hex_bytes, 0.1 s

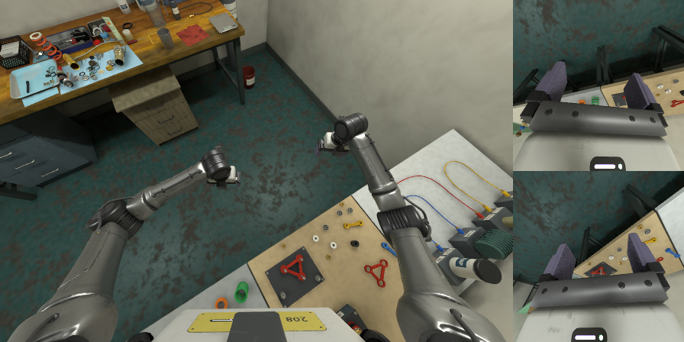R 302 633 333, 0 100 0, 100 0 -9, 85. L -125 661 214, 0 100 0, 100 0 1, 94. Base. Camera 928, 0 93 37, 100 0 0

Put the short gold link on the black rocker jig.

7458CF8BC7FF80191678A800800800800800800000800800800
